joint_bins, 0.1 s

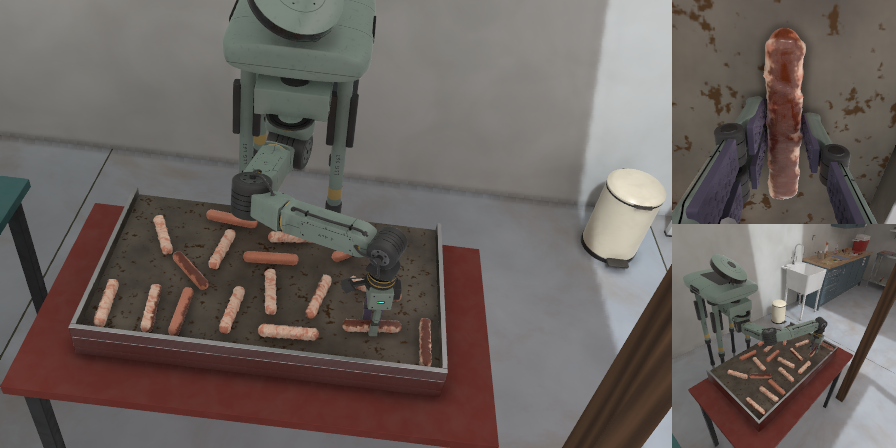R joints 14 106 -86 79 105 -97 -30, 743 267 26, 1 0 -100, 99 11 1, 28. Torso joints 569. Base. Camera 1789 153 1284, -74 0 -68, -8 99 9

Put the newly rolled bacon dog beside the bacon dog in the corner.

128 128 128 128 128 128 128 56 128 128 128 128
